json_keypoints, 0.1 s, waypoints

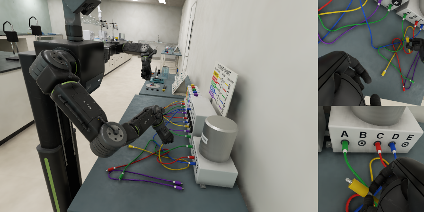R 500 -1 93, 0 45 -89, 82 -51 -25, 0, tips 15 31 91, 16 44 92, 6 38 52, -9 36 47, -18 35 43. L 327 247 366, -26 -91 -32, -43 -18 88, 11, tips 14 -23 91, 14 -56 92, 6 -37 62, -9 -33 55, -18 -33 50. Base. Camera 457 -748 628, -2 91 -41, 99 6 9
{"right": {"points": [499.7, -55.0, 199.8, 491.7, 3.8, 95.1, 508.1, -6.4, 90.0], "thumb": [14.7, 30.9, 90.9], "index": [15.7, 44.3, 92.4], "middle": [5.6, 38.2, 52.5], "ring": [-8.6, 36.3, 47.1], "little": [-18.3, 35.0, 42.8]}, "left": {"points": [358.9, 355.9, 404.1, 320.6, 243.7, 379.9, 334.1, 249.4, 352.3], "thumb": [14.2, -22.7, 90.9], "index": [14.4, -56.1, 91.8], "middle": [5.7, -36.9, 62.0], "ring": [-8.6, -33.5, 55.3], "little": [-18.1, -32.7, 49.9]}, "base": [0.0, 0.0, 0.000]}

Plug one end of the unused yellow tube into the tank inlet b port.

{"right": {"points": [505.9, -55.1, 198.6, 507.5, 5.7, 94.7, 521.4, -7.5, 89.1], "thumb": [14.7, 37.9, 87.9], "index": [16.7, 37.3, 88.4], "middle": [5.6, 37.4, 53.1], "ring": [-8.7, 36.6, 47.0], "little": [-17.8, 34.2, 43.5]}, "left": {"points": [359.1, 355.9, 404.0, 320.7, 243.7, 380.0, 334.4, 249.4, 352.0], "thumb": [14.1, -22.7, 90.9], "index": [13.9, -56.6, 92.0], "middle": [5.7, -36.2, 61.7], "ring": [-8.9, -33.8, 55.1], "little": [-17.9, -32.7, 50.0]}, "base": [0.4, -0.1, 0.000]}
